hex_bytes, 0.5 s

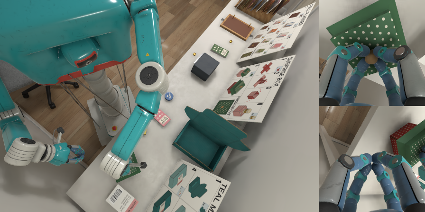R -278 745 47, 51 86 0, 61 -37 -70, 4, tips 0 -9 123, 9 0 124, 0 9 124, -9 0 124. L -96 761 8, 0 100 0, 69 0 -73, 13, tips 0 12 122, 13 0 122, 0 -14 122, -12 0 122. Base. Camera 856, 7 93 35, 100 -8 0

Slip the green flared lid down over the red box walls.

800800800800800800FA18008008008008008008008008008008008007FF7FC863800800800FEF800800800800800800800800800800800800800800800
